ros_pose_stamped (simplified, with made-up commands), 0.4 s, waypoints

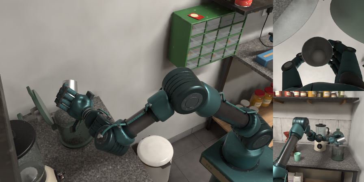R 564 -518 234, 6 -100 -7, 76 0 65, 60, tips 0 -42 144, 35 32 146, 12 36 147, -12 35 147, -35 29 146. Camera 764 230 896, -44 -61 -67, -81 59 -1
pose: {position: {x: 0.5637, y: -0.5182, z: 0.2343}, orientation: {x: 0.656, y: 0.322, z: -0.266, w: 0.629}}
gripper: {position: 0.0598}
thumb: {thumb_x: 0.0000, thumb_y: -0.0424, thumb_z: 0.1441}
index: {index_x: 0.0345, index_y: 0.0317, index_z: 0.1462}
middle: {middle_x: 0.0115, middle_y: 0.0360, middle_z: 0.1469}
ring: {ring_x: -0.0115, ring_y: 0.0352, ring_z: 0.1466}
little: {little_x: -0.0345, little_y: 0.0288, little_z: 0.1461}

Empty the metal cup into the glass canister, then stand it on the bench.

pose: {position: {x: 0.5667, y: -0.5135, z: 0.2456}, orientation: {x: 0.670, y: 0.310, z: -0.229, w: 0.634}}
gripper: {position: 0.0454}
thumb: {thumb_x: 0.0000, thumb_y: -0.0081, thumb_z: 0.1346}
index: {index_x: 0.0345, index_y: 0.0172, index_z: 0.1433}
middle: {middle_x: 0.0115, middle_y: 0.0163, middle_z: 0.1430}
ring: {ring_x: -0.0115, ring_y: 0.0163, ring_z: 0.1426}
little: {little_x: -0.0345, little_y: 0.0170, little_z: 0.1432}
